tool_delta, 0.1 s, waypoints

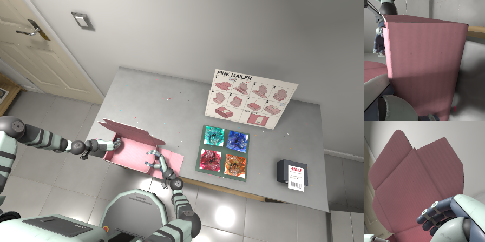R -178 932 186, -97 -1 23, 22 -31 92, 34, tips 11 15 105, 18 62 106, 3 62 105, -10 63 102. L -379 986 288, 18 77 61, -96 0 29, 9, tips 11 -31 104, 17 -54 104, 4 -53 104, -10 -51 103. Base. Camera 1819, 0 92 39, 100 0 0

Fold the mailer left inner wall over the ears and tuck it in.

R502501500500500500501t501500500i500499500m500500500r500500500 L500500501501500500491t499493498i500500500m499502500r500502499 B500500500
